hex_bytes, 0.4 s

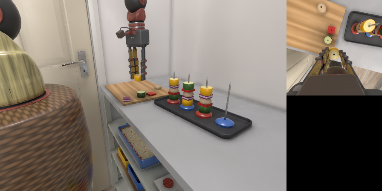R -24 149 691, 0 100 2, 71 1 -71, 37. Camera 279, -1 33 94, 100 3 0

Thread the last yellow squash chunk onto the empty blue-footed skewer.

88ACA96397F280A8E3C04
